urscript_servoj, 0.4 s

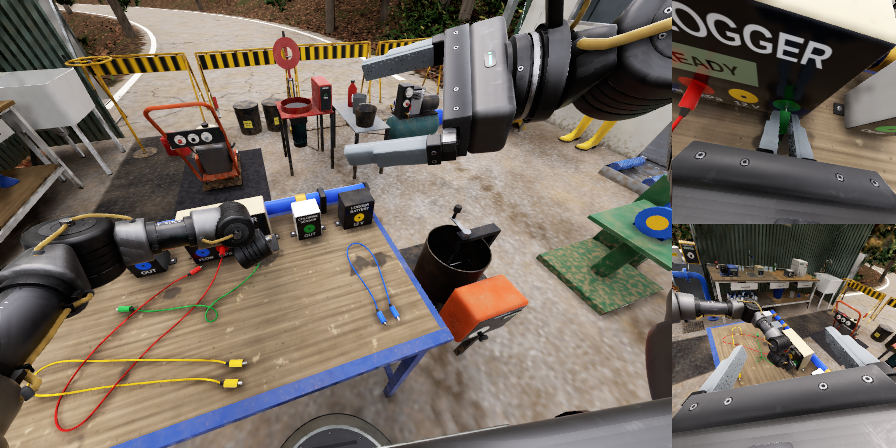R joints 102 45 -39 143 -63 1 -62, 388 -77 546, 41 87 -28, 87 -29 39, 110. L joints 76 21 -98 91 -65 -56 -17, 649 162 53, 68 12 -72, 18 -98 0, 13. Torso joints 742. Base. Head -7 45. Camera 129 -11 640, 70 -9 -71, -13 -99 0
servoj([1.7777, 0.7915, -0.6818, 2.4924, -1.0977, 0.0155, -1.0735]) # right
rq_move(0) # right
servoj([1.3245, 0.3584, -1.7118, 1.5871, -1.1280, -0.9836, -0.3016]) # left
rq_move(224) # left
set_torso([0.742])
set_base([0.000, 0.000, 0.0000])
set_head([-0.1282, 0.7875])

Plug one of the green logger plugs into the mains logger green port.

servoj([1.7768, 0.7886, -0.6837, 2.4888, -1.0986, 0.0141, -1.0766]) # right
servoj([1.3262, 0.3667, -1.7152, 1.5829, -1.1117, -0.9765, -0.3185]) # left
rq_move(254) # left
